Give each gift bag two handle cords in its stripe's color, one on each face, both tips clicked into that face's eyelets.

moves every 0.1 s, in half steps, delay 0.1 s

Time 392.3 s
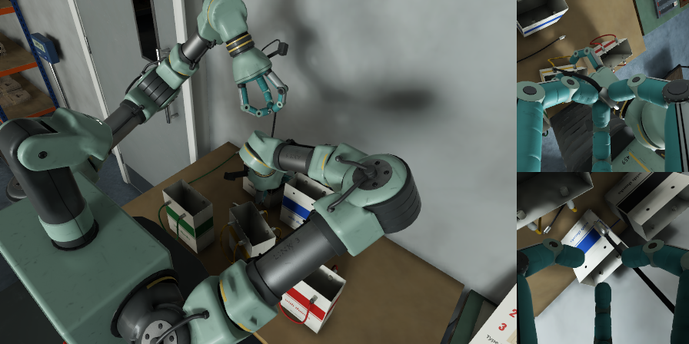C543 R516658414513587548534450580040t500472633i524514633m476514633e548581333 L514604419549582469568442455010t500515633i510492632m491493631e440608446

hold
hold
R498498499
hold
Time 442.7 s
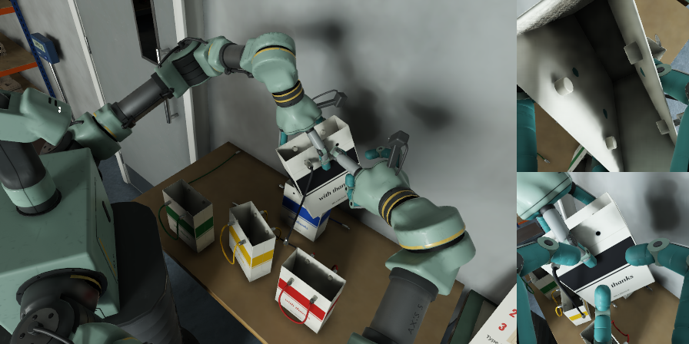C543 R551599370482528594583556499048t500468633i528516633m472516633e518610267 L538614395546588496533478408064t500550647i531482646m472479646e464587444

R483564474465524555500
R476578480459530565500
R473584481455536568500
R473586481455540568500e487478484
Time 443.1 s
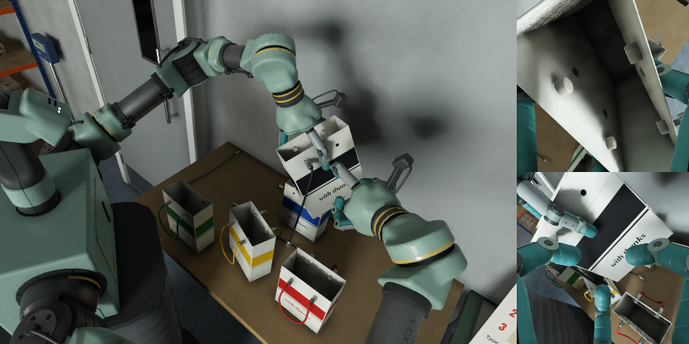C543 R549611365484541590559577475048t500468633i528516633m472516633e515609261 L538614395546588496533478408064t500550647i531482646m472479646e464587444

R473586481454544566500t500502500i498499500m502499500
R472588484455548564500t500501500i498498499m503499499
R469590492456552562500t500506497i490494495m510494495
R466592499456556560500t500503500i498498500m502499500
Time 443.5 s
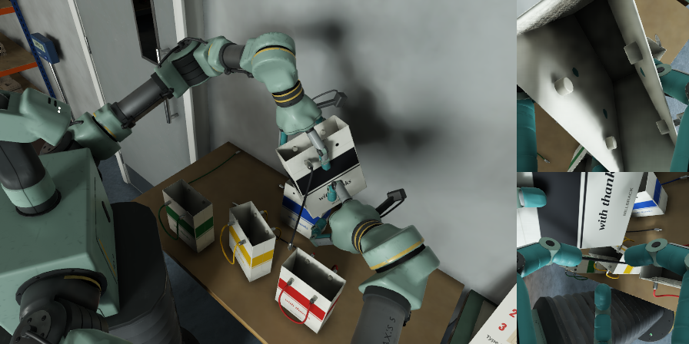C543 R545627362487558580515581444044t500470633i526515632m475515632e513605257 L538614395546588496533478408064t500550647i531482646m472479646e464587444

R465594507457558558500t500505498i492496497m508495497
R463594511459562555500t500499501i503502502m497502502e504468532
R464594516459564553500
R464592514462566547500
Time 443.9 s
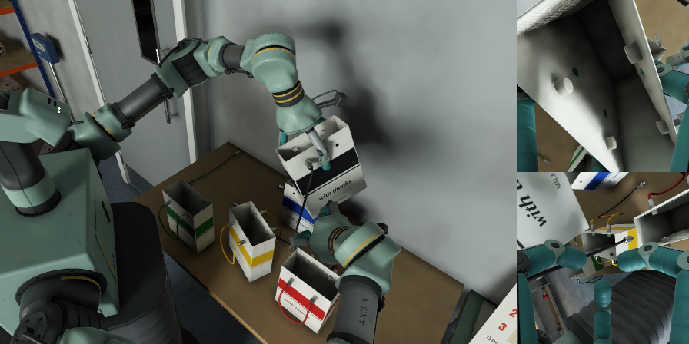C543 R539645362490573568467562429034t500473632i521512631m479512631e512601259 L538614395546589496533478408064t500550647i531482646m472479646e464587444

R464588514463566543500
R468576511467560534500
R473560508474550526500
R483538506483532515500
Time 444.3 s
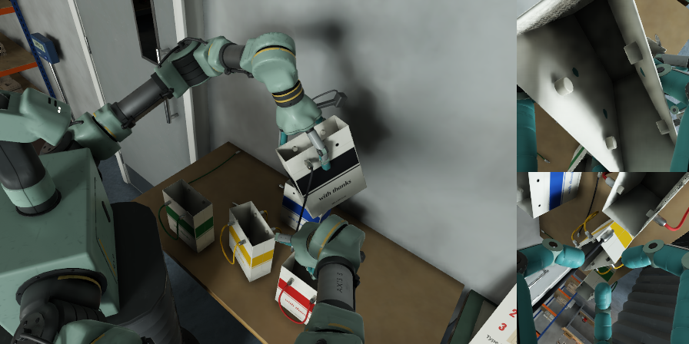C543 R534660364494584554429534438040t500472632i524514632m476514632e513595267 L538614395546588496533478408064t500550647i531482646m472479646e464587444

R490518504492518510500
R495504502
hold
hold
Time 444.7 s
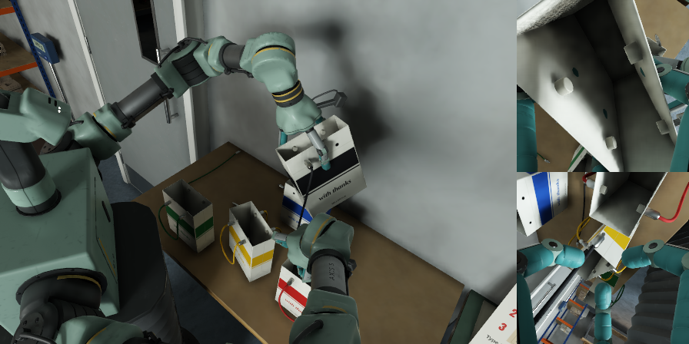C543 R533664365495586550421527445040t500472632i524514632m476514632e514593271 L538614395546588496533478408064t500550647i531482646m472479646e464587444

hold
R496502505499500497500
R496510511499502497500
R494520519498502495500
R493530527496504494500t500505500i497498500m503498500
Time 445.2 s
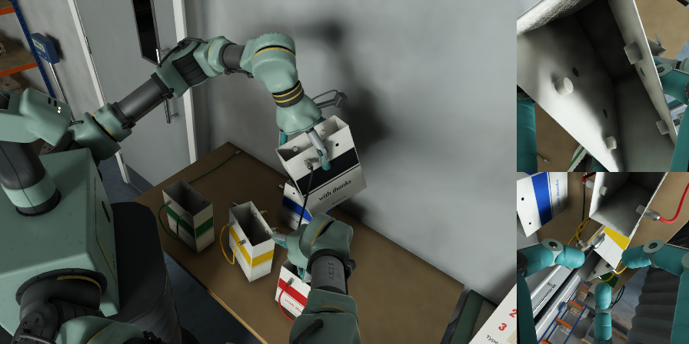C543 R533665365495587550421527445040t500472632i524514632m476514632e514593271 L538614395546588496533478408064t500550647i531482646m472479646e464587444

R494538532495504491500t500506500m504498500
R492542536495504491500i496498500
R495540535497504492500t500503500i496498500m504498500
R494536532497504492500t500502500m504498500e516514547
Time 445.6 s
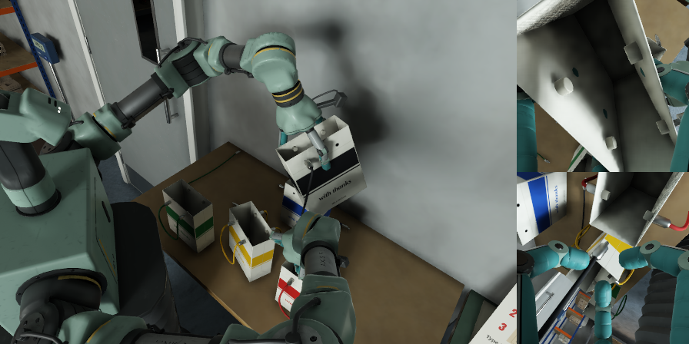C543 R533671370500588547421529446032t500477632i522513632m479512632e516592279 L538614395546588496533478408064t500550647i531482646m472479646e464587444

R495526524498504495500t500502500i496498500m504498500
R496518516t500503500i496498500m504498500
Rt500503500m504497500
Rt500504500i496498500m504497500
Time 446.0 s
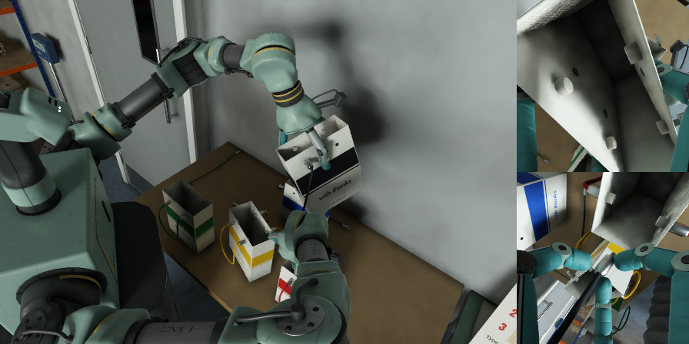C543 R532677375503589546421531447024t500480632i517510632m484510632e518594285 L538614395546588496533478408064t500550647i531482646m472479646e464587444

Rt500504500i496498500m504497500
Rt500504500i496498500m504498500
Rt500504500i496497500m504498500
Rt500504500i496497500m504498500
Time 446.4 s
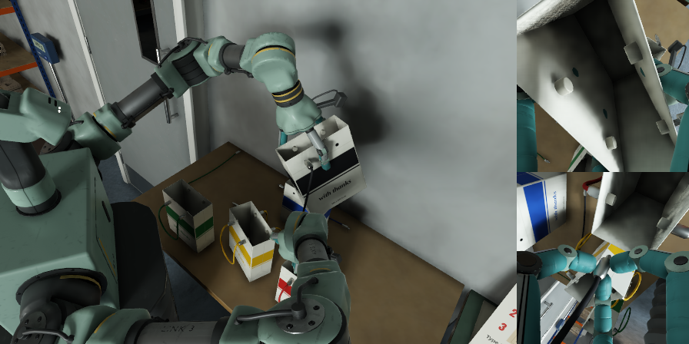C543 R532677375504589546421531447014t500485633i513508632m488507632e518594285 L538614395546588496533478408064t500550647i531482646m472479646e464587444

Rt500502500i496497500m504498500
Rt500505496i492495494m508495494
Rt500512490i484491485m516491485
Rt500517486i479488478m521488478
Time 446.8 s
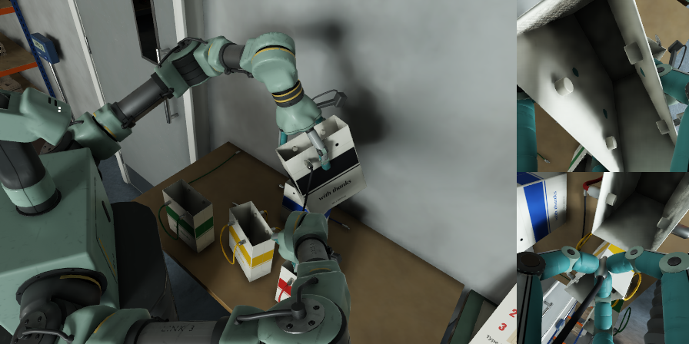C543 R533677375504589546421531447008t500487633i511506633m491506633e518594285 L538614395546588496533478408064t500550647i531482646m472479646e464587444

Rt500516488m520488480
Rt500515489
hold
hold
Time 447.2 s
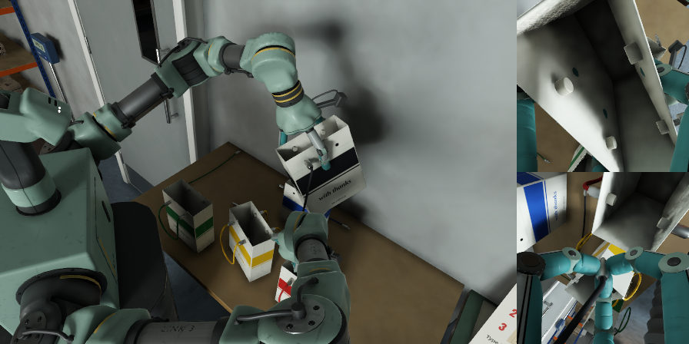C543 R533677375504589546421531447007t500488631i510506632m492506631e518594285 L538614395546588496533478408064t500550647i531482646m472479646e464587444

R498494495501498498500
R503486486503492497500
R513468467509482493500
R525450443515470489500
R535432424522458483500
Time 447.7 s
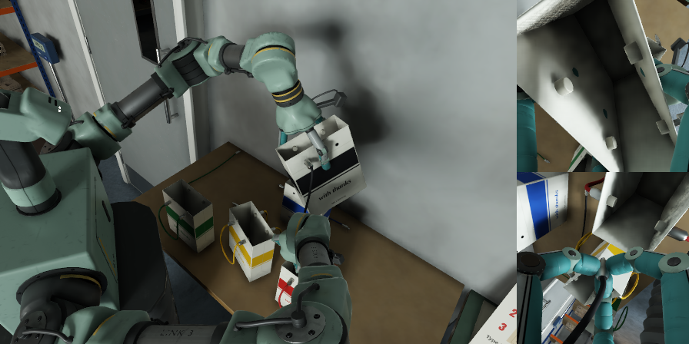C543 R533675373503588548423533445007t500488631i510506632m492506631e517595281 L538614395546588496533478408064t500550647i531482646m472479646e464587444

R541416413527448476500
R542404422532440470500
R538396442535434462500m519487481
R533390470538430453500
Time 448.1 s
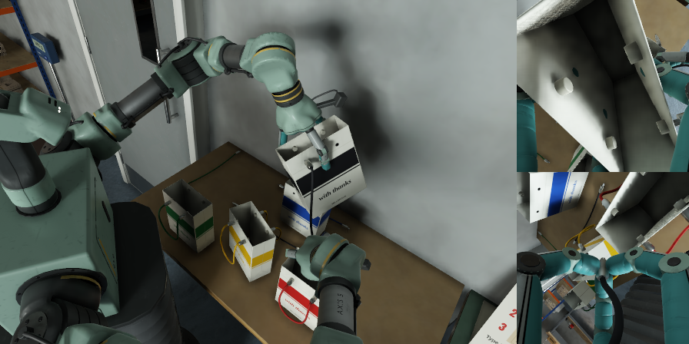C543 R540662360498580560446550433007t500488631i510506632m492506631e513602260 L538614394546588496533478408064t500550647i531482646m472479646e464587444

R529384492541428445500
R526382506544430440500t500517488i478487479m521487480
R524382510545434436500
R523382512546440434500e513516516
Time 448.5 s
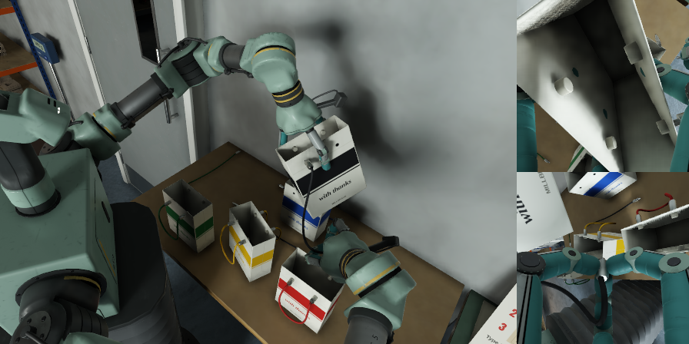C543 R546643356491565576493575435007t500488632i510506632m492506631e511608253 L538614395546588496533478408064t500550647i531482646m472479646e464587444

R522384515547446432500e516512524
R514392525543452435500e519506533
R507402537540460438500t500517487m522487479
R500412549535468445500
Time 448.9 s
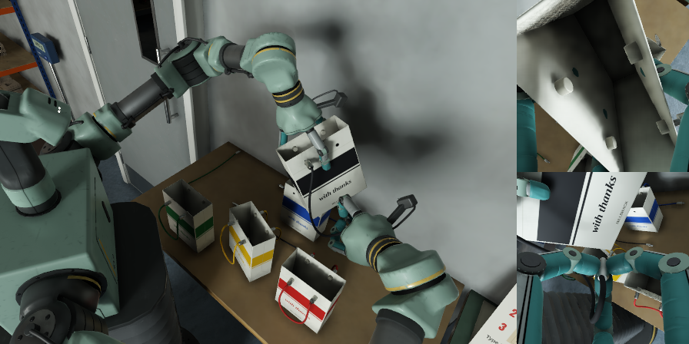C543 R551623359486547587543582462007t500488632i510506632m492506632e513611256 L538614394546588496533478408064t500550647i531482646m472479646e464587444

R493420560531474450500
R489428565528478453500
R487432564526480457500
R489442554522484461500
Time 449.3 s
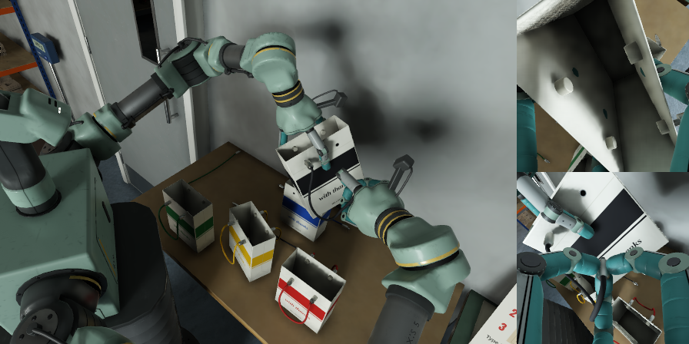C543 R551608368482535592571569488006t500488632i510507633m492506632e517611263 L538614395546588496533478408064t500550647i531482646m472479646e464587444

R492454542518488471500
R493470527512494481500
R494482515506498490500
hold
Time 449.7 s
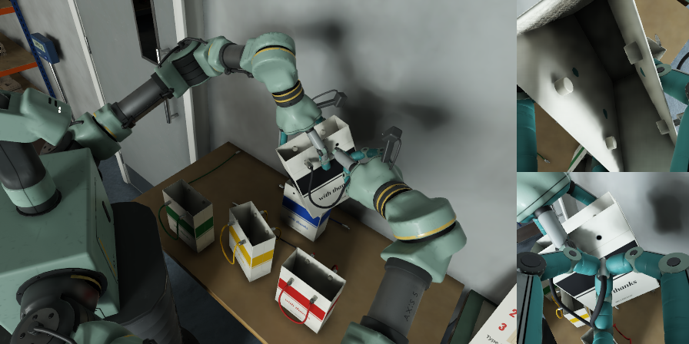C543 R550600376481528594584554501006t500488632i510507633m492506632e519610270 L538614395546588496533478408064t500550647i531482646m472479646e464587444

R495496502501500498500
hold
R496498500
hold
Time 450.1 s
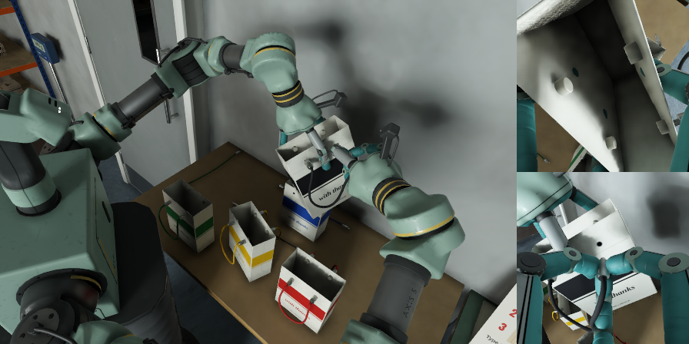C543 R549599377481527594585553502006t500488632i510507633m492506632e519610270 L538614395546588496533478408064t500550647i531482646m472479646e464587444

hold
hold
hold
R495496502
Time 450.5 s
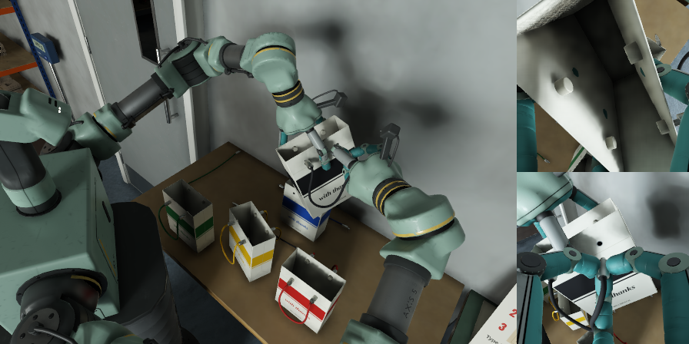C543 R550599377481527594585553502006t500488632i510507633m492506632e519610270 L538614395546588496533478408064t500550647i531482646m472479646e464587444

hold
hold
hold
hold
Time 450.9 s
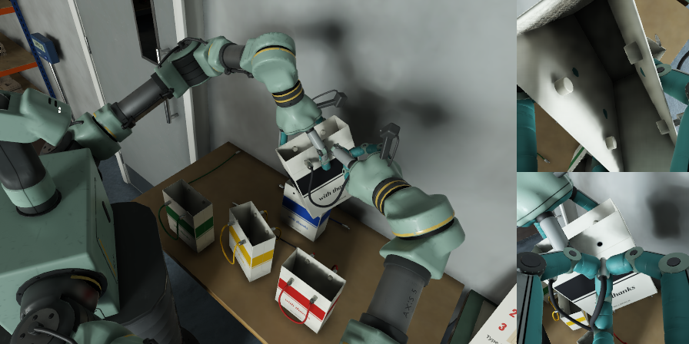C543 R549599377481527594585553502006t500488632i510507633m492506632e519610270 L538614395546588496533478408064t500550647i531482646m472479646e464587444

hold
hold
hold
hold
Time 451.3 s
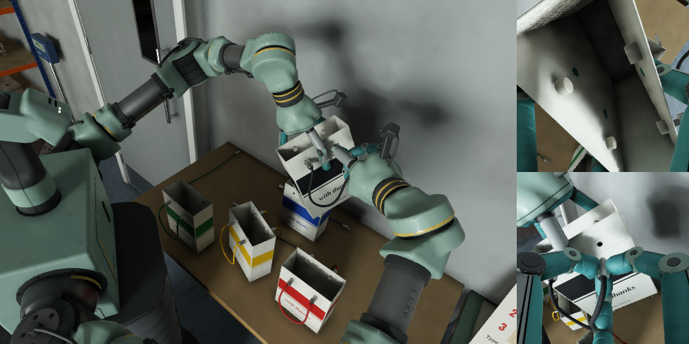C543 R549599377481527594585553502006t500488632i510507633m492506632e519610270 L538614395546588496533478408064t500550647i531482646m472479646e464587444

hold
R495498502
hold
hold
hold
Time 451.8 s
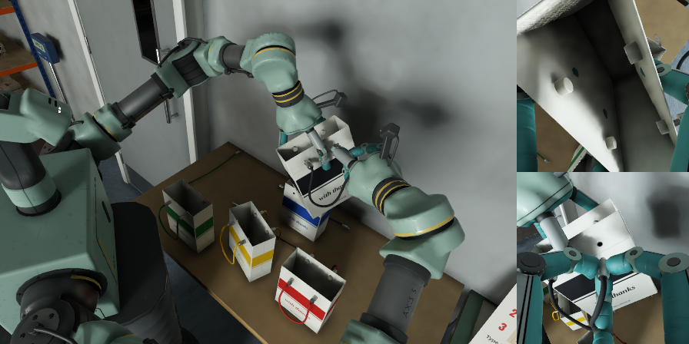C543 R549599377481527594585553502006t500488632i510507633m492506632e519610270 L538614395546588496533478408064t500550647i531482646m472479646e464587444

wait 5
R494498504500498500500
R493498508502496501500
R491500516503490503500
R490502524505488504500
R489502528505486504500
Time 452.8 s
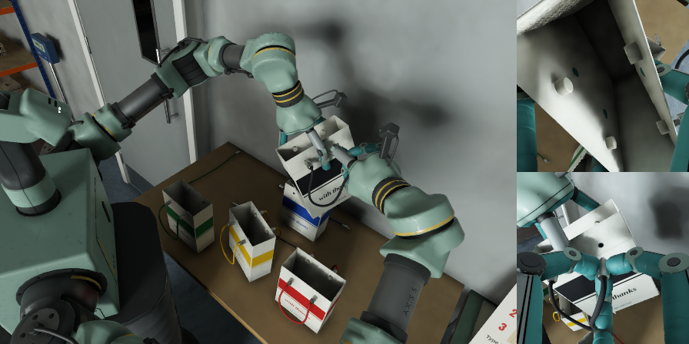C543 R549599378479526594585553504006t500488632i510507633m492506632e520611271 L538614395546588496533478408064t500550647i531482646m472479646e464587444

R489502528505486504500
R492500520
R491500516502494501500
R491500511
